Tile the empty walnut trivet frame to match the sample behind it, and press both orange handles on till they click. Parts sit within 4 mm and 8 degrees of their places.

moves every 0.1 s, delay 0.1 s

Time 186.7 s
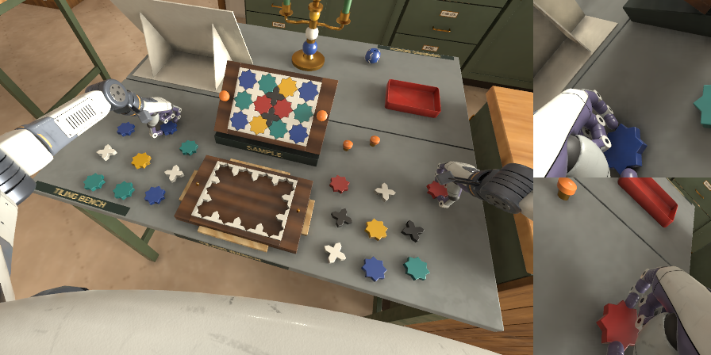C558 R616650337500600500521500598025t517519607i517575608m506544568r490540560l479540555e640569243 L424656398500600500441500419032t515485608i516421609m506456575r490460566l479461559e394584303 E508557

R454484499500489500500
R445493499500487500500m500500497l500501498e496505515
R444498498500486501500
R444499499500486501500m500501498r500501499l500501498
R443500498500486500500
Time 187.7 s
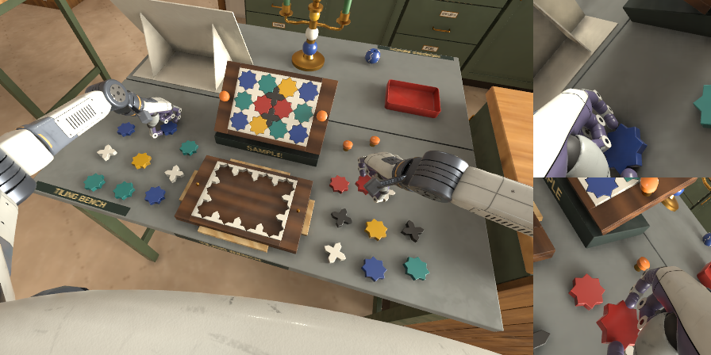C558 R566642336500600500478500598025t517519607i517575608m506545563r490542556l478542551e633577261 L424656398500600500441500419032t515485608i516421609m506456575r490460566l479461559e395584303 E508557

R444499498500486501500
R444499498500486500500
R444500498500487500500e471510533
R444500499500487500500
R443500499500486500500
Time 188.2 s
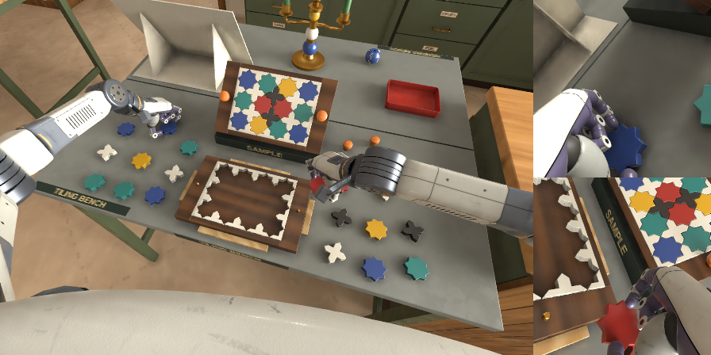C558 R533643335500600500452500588025t517519607i517575608m506545563r490542556l478542551e620584277 L424656398500600500441500419032t515485608i516421609m506456575r490460566l479461559e395584303 E508557

R444500498500486500500
R443499498500486501500
R444499498500487501500e460502528
R445500498500487500500
R448503499501487500500
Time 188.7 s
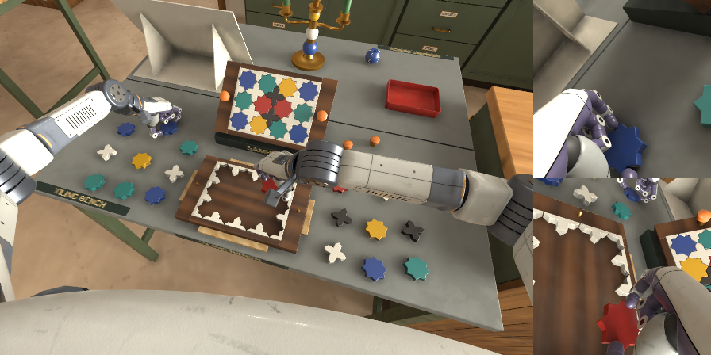C558 R504642335500600499432500573025t517519607i517575608m506545563r490542556l478542551e600588293 L424656398500600500441500419032t515485608i516421609m506456575r490460566l479461559e395584303 E508557

R455506499501489500500
R469510499500493501500
R482512499500496501500
R493509499
hold
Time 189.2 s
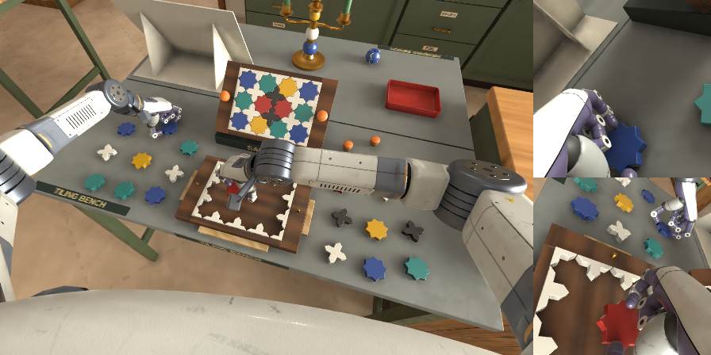C558 R484646334500600500421500561025t517519607i517575608m506545563r490542556l478542551e584590300 L424656398500600500441500419032t515485608i516421609m506456575r490460566l479461559e395584303 E508557

R500500500500500500500
hold
hold
R500502501
R500505501500500501500
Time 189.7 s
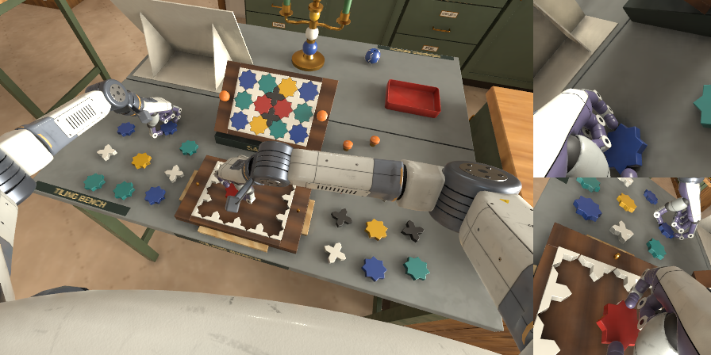C558 R483647334500600500420500561025t517519607i517575608m506545563r490542556l478542551e583591300 L424656398500600500441500419032t515485608i516421609m506456575r490460566l479461559e395584303 E508557

R500506500
R500507500
R500507500
R500506500
R500503500
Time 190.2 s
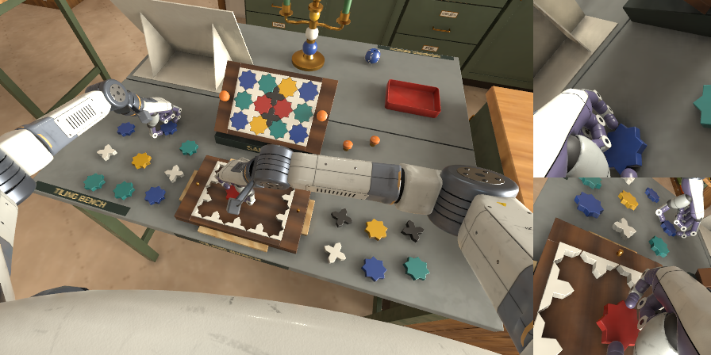C558 R483650334499600500420499561025t517519607i517575608m506545563r490542556l478542551e583593299 L424656398500600500441500419032t515485608i516421609m506456575r490460566l479461559e395584303 E508557

hold
hold
Rt501514496i502486496r500501500
Rt500505499i500495499r500501500 Lt500497500i500503499m500500499r500500499
Rt500499500i500501500r500499500 Lt501500500i500501500r500501500
Rt498497500i499503500r500499500 Lt500497500i500504499r500500499
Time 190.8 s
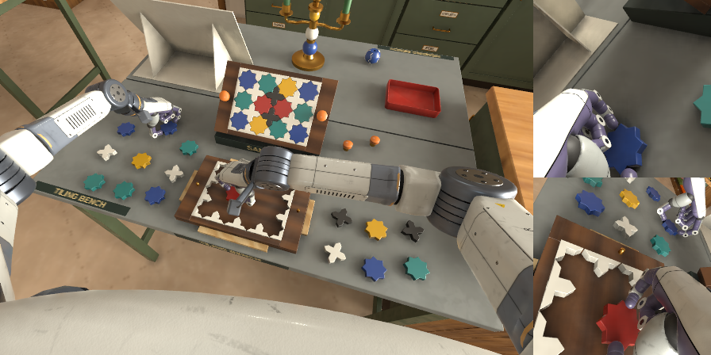C558 R483651334499600500420499561026t517519608i517575608m506545563r490543556l478542551e583593298 L424656398500600500441500419031t515484608i516421609m506456575r490460566l479461559e395584303 E508557

Rt499497500i500504500 Lt501494499i501506499m500500497r500500497l500500498
Rt500497500i500502500m500499503r500499502l500499501 Lt500491499i501508498l500500497
R500499500m500500506r500499506l501498505 Lt500502499i500498500m500500501r500500501l500500501
R502494500t500500499i499499499m500500506l500499504 L500499500i500497500r500500502l500500502
R506488501500501500500m500500506l501498504 L500497500t500503499i500496500l500500502
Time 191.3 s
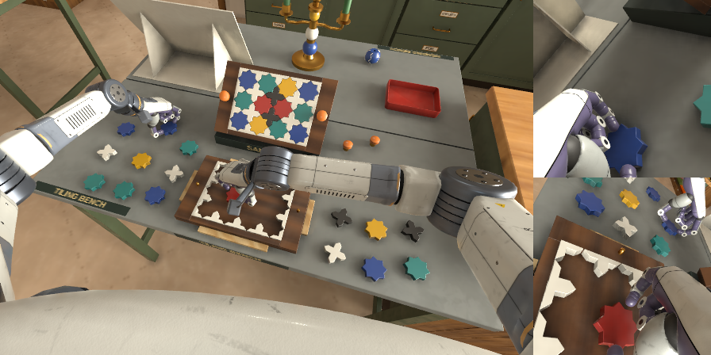C558 R483651334499600500420499561030t516516608i517578608m506544565r490541558l478541552e583593298 L424656398500600500441500419026t516481608i516425608m506456572r490460564l479461557e395584303 E508557

R516484503500503500500m500500505r500500502l500499504 L500493500i500498500r500500501
R527484504499505500500m500499505r500500502l501499504e523488498 L500491500
R539489506499507500500r500500502 L500489500
R547496507500508499500r500500502 L501488500i500501500
R551500507500508499500r500500502l500500501 L500487500
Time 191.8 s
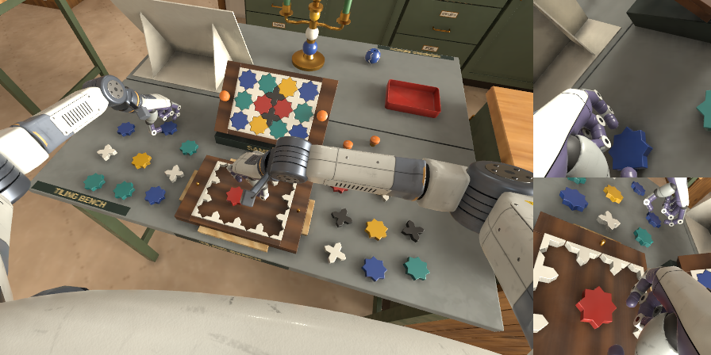C558 R494644336499600500425499566029t516516607i516577607m506543574r490541563l479539558e592588297 L424653398500600500441500419030t516484607i516422608m506456574r490460566l479461559e393582303 E508557

R550500507500509500500 L500488500
R550500508500509500500e535491479 L500488500
R551501508500509500500e533489479 L500488500
R551500508500509500500e531489478 L500493501
R552500508500509500500e529489477
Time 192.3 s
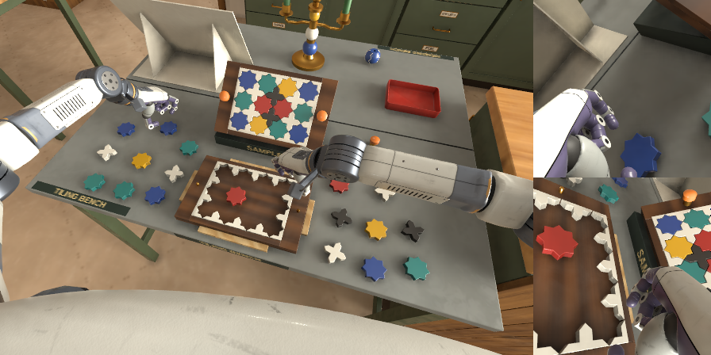C558 R518644339499600500435499576029t516516607i516577607m506543574r490541565l478539559e611585286 L424647398500600500441500419030t516484607i516423608m506456574r490460566l479461559e391580302 E508557

R551500508500509500500 L500505501500499500500
R549501508500508500500 L500510501
R545507507500508499500 L500513500
R537513506500507499500 L500511500
R524517503 L500508501
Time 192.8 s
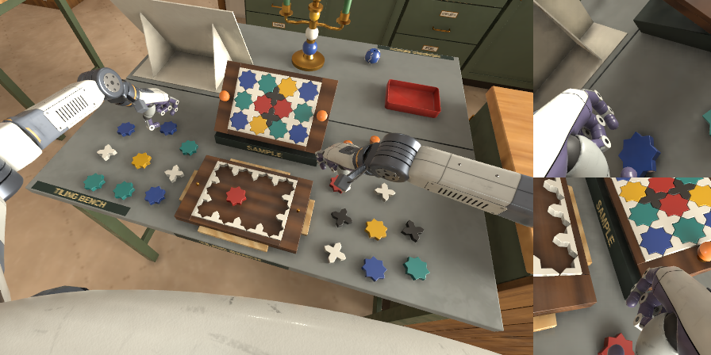C558 R546645344499600501449499586029t516516607i516577607m506543574r490541565l478539559e624580274 L424649398500600500442500419030t516484607i516423608m506456574r490460566l479461559e392581303 E508557

R512516502500502500500 L500505501
R504511501 L500503500
hold
hold
hold
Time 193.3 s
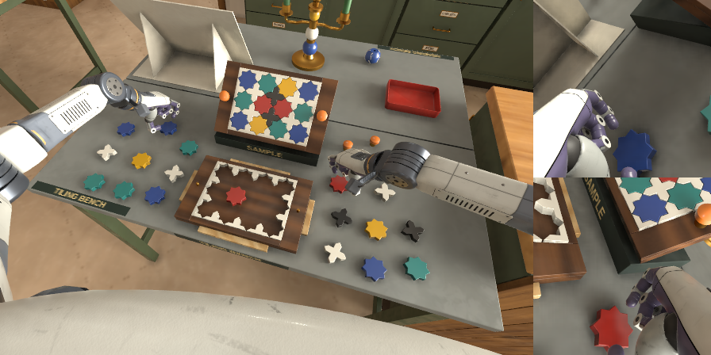C558 R553651345500600500453500588029t516516607i516577607m506543574r490541565l478539559e626581271 L424651399500600500442500419030t516484607i516423608m506456574r490460566l479461559e393582303 E508557

hold
R500502500t500499501i500502501 L500502499499501500500t500501501i500498501
R501505501500499500500 L500505498499502500500
R501508501 L500508498500502500500
R500510500t500499500 L500510499
R500509500 L500509500
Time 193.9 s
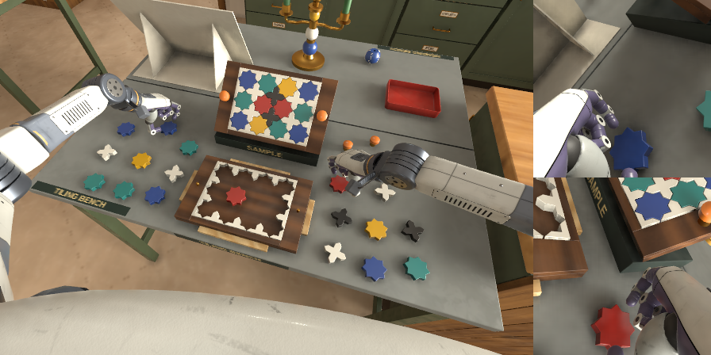C558 R554653345500600500452500588030t516516608i516579608m506543574r490541565l478539559e625582271 L424653398500600499440499420031t516485608i516421609m506456574r490460566l479461559e394583303 E508557

R500508500 L500507500
L500505500
hold
L500500500
hold
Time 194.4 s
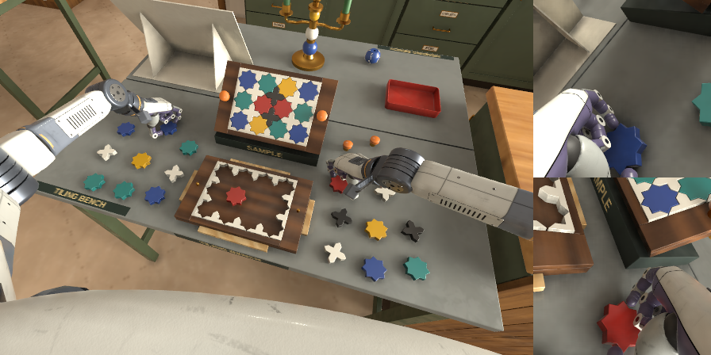C558 R553656345500600500452500588031t516515607i516579608m506543574r490541565l478539559e625583271 L424656398500600500440500420031t516485608i516421609m506456574r490460566l479461559e395585303 E508557

Lt500497499i500505499
Lt500496499
hold
Lt501495499i501505499
Lt500497499
Lt501490497i502510496m500500497r500500498l500500498
Lt501484495i503516493r500500497l501500497
Lt501482495i502517493m500500497
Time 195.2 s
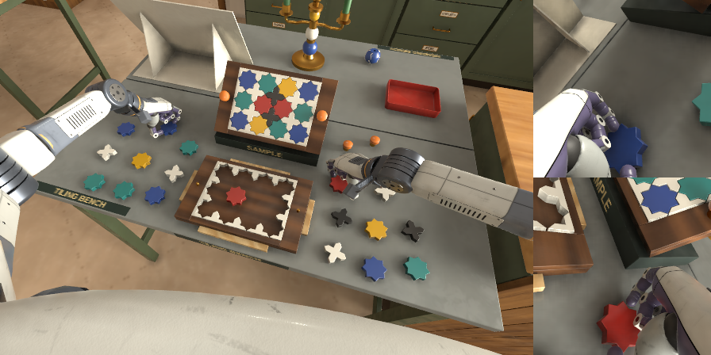C558 R553656345500600500452499588031t516515607i516579608m506543574r490541565l478539559e625583271 L424656398500600500440500420026t516482607i517426608m506456574r490460566l479461559e395585303 E508557

L500499500t501482494m500500497r500500497l501499497
L501494500i503518493m500500497r500500497e497495500
L502487499m500500497l500500498e493490499
L505476496m500500497r500500497l500500498
L510470490t500486495i502514494m500500497l500500498
